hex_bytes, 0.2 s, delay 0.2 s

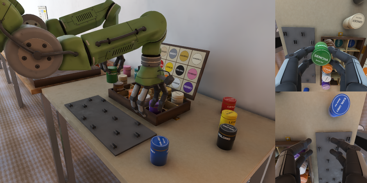R 42 299 561, 0 100 1, -77 0 -64, 50, tips 18 -33 146, 18 33 146, -18 33 147, -18 -33 146. L -118 255 861, -2 100 0, 78 1 63, 34, tips 19 25 146, 18 -25 146, -18 -24 146, -18 24 146. Base. Camera 1189, 0 39 92, 100 -1 0

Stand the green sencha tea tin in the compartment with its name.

9E78E57FA8008008009A580080080080080080080080080080080080072887E83E800800800D95800800800800800800800800800800800800800800800
